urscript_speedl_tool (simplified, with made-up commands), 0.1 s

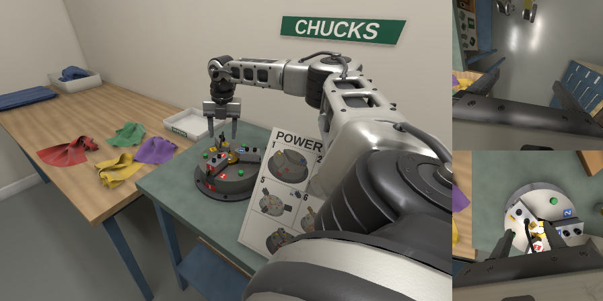R -12 354 589, 0 100 2, 99 0 -11, 62. L -366 52 -45, 0 100 0, -61 0 -80, 110. Base. Head -53 36. Camera 1359, 0 58 81, 100 0 0

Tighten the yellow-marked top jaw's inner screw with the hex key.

right: speedl(in_tool([0.000, 0.000, 0.000, 0.00, 0.00, 0.00]), a=5)
right: rq_move(82)
left: speedl(in_tool([0.000, 0.000, 0.000, 0.00, 0.00, 0.00]), a=5)
left: rq_move(0)
set_base([0.000, 0.000, 0.00])
set_head([0.00, 0.00])
